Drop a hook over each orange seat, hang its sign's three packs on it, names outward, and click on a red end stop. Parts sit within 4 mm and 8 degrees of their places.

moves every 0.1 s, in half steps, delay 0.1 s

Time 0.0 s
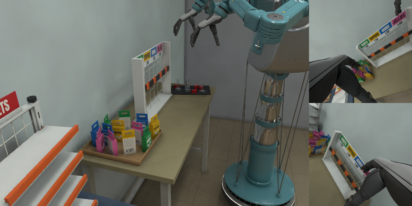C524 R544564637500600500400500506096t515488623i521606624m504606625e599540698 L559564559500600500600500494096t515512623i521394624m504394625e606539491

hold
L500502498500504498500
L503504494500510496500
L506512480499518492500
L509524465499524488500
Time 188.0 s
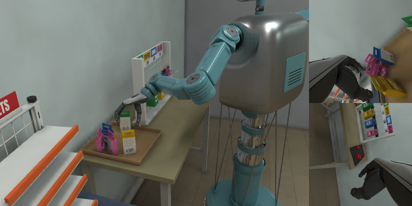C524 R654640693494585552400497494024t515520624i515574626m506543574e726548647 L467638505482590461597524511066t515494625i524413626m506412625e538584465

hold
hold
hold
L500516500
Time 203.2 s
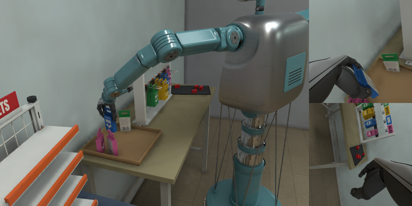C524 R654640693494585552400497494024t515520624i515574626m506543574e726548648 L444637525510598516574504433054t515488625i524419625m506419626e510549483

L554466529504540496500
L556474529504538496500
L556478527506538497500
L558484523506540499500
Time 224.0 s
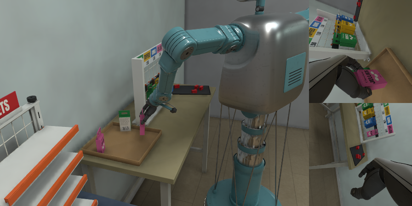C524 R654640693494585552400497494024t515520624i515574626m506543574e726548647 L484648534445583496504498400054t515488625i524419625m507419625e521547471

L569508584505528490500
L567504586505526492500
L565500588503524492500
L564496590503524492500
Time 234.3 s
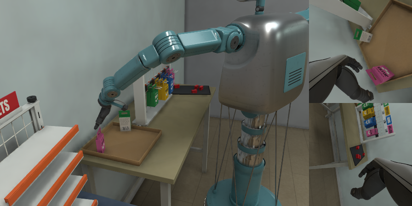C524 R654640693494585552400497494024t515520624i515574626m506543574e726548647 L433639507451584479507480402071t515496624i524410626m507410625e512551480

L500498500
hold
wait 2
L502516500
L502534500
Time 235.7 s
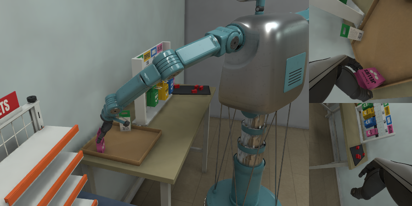C524 R654640693494585552400497494024t515520624i515574626m506543574e726548647 L434658507451584480507480402064t515493624i524413625m507414625e512568483

Li500501500
Lt500498500i500502500m500503500
Lt500495500i500505500m500505500
Lm500505500
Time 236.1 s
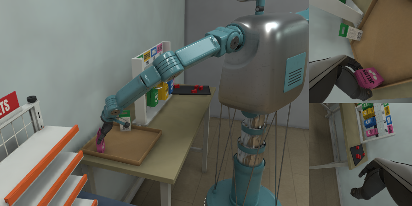C524 R654640693494585552400497494024t515520624i515574626m506543574e726548647 L434659507450584479507480402061t515491624i524415625m507416626e512569483

Lt501500500i500505500m500502500
Lt500498500i500501500
Lt500494500i500501500m500502499
hold
Li500502500m500503500
Lm500503500
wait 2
L500482500
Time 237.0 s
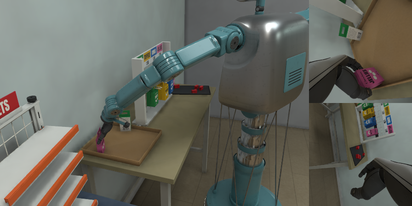C524 R654640693494585552400497494024t515520624i515574626m506543574e726548647 L434659507450584479507480402056t515489625i524417626m507418626e512569483

L502458500
L510434503502508500500
L525422510506516499500
L552436527506522499500
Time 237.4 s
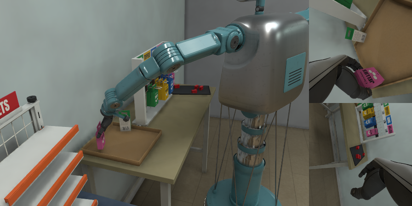C524 R654640693494585552400497494024t515520624i515574626m506543574e726548647 L435649507450585482504481402056t515489625i524417626m507418626e512561481

L579464539506524499500
L594490546506520497500
L596506551505516494500
L594516554503514494500
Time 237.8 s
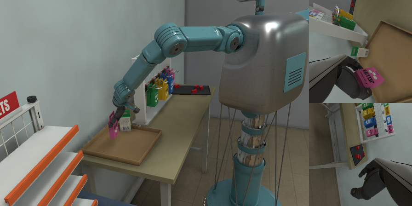C524 R654640693494585552400497494024t515520624i515574626m506543574e726548647 L452642516449586493489486402056t515489625i524417626m507418626e514544479

L591518558503512494500
L591518560503510494500
L589516562503510494500
L587514566501508492500
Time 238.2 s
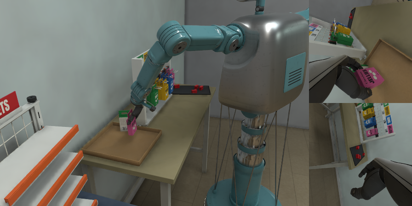C524 R654640693494585552400497494024t515520624i515574626m506543574e726548647 L471646529452588499480487403056t515489625i524417626m507418626e517542476

L586512568501506492500
L584510572501506492500
L582506575501506492500
L580506575499506492500
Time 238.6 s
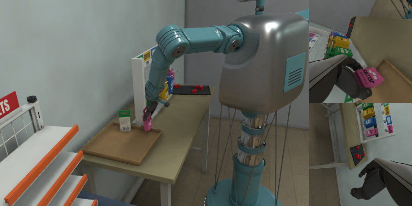C524 R654640693494585552400497494024t515520624i515574626m506543574e726548647 L489648544457590501475489404056t515489625i524417626m507418626e516546476

L577502579499504492500
L575500581499504492500
L571496582499504492500
L569494584
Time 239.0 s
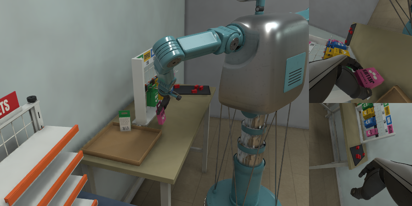C524 R654640693494585552400497494024t515520624i515574626m506543574e726548647 L506649560462592501471489405056t515489625i524417626m507418626e512555480

L567492588500502496500
L564488592498502496500
L562486592498502496500
L558486593498502496500
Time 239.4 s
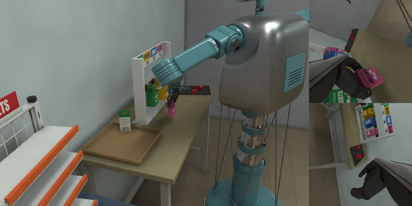C524 R654640693494585552400497494024t515520624i515574626m506543574e726548647 L520647579465594500469489405056t515489625i524417626m507418626e511576488

L554486595
L552484597498500500500
L550482597
L546480598498500502500
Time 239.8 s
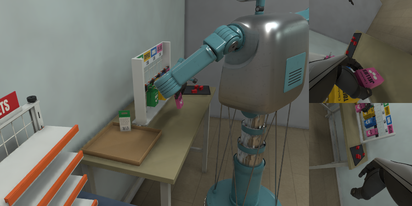C524 R654640693494585552400497494024t515520624i515574626m506543574e726548647 L532644599466594499469488406056t515489625i524417626m507418626e512596508

L543480600500500504500
L539478604499500506500
L535478605499500506500
L529478607501498508500
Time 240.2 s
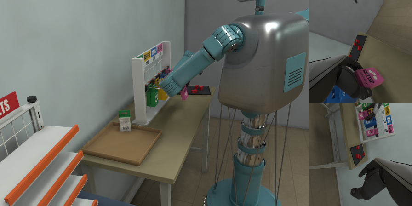C524 R654640693494585552400497494024t515520624i515574626m506543574e726548647 L540640621463593498469486406056t515489625i524417626m507418626e517605533

L523480606501498510500
L509482603501496516500
L497484598500496518500
L483490575502496518500
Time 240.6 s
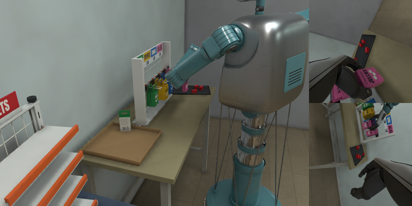C524 R654640693494585552400497494024t515520624i515574626m506543574e726548647 L543635643455589496473482405056t515489625i524417626m507418626e525603557

L476494548503496516500
L480498522503498510500
L491498507502500504500
L498500500
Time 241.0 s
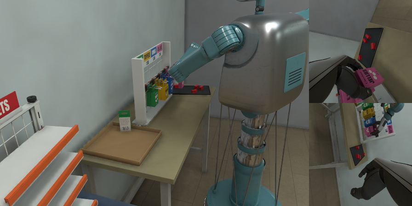C524 R654640693494585552400497494024t515520624i515574626m506543574e726548647 L540634652447585496477481405056t515489625i524417626m507418626e529599567

hold
hold
hold
L488500505500502500500
L477500510
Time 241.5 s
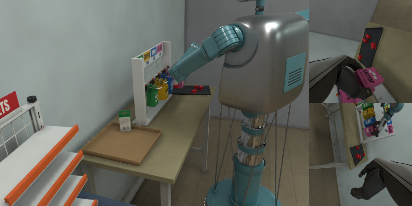C524 R654640693494585552400497494024t515520624i515574626m506543574e726548647 L539634652446584496477481405056t515489625i524417626m507418626e529599567

L473498510500502500500
L477498508
L477500508
L479502508
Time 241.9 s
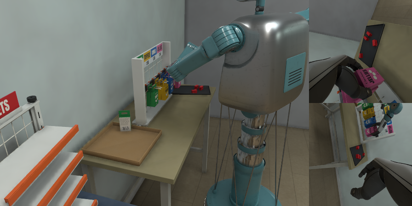C524 R654640693494585552400497494024t515520624i515574626m506543574e726548647 L534634654446584497475481405056t515489625i524417626m507418626e528598567

L481504506
L484504505
L490500503
hold
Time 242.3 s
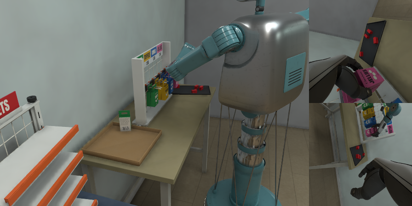C524 R654640693494585552400497494024t515520624i515574626m506543574e726548647 L530635656446584497475481405056t515489625i524417626m507418626e527597567

hold
L500500500
Lt500496500
Lt500499500i500501500m500501500
Lt500501500i500499500m500499500
Lt500501500i500498500m500498500
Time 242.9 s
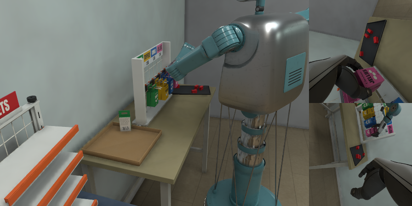C524 R654640693494585552400497494024t515520624i515574626m506543574e726548647 L530635656446584497475481405057t515489625i524417626m507417626e527597567

Lt500502500i500498500m500498500
Lt500503500i500497500m500497500
Lt500505500i500495500m500494500
Li500496500m500495500
hold
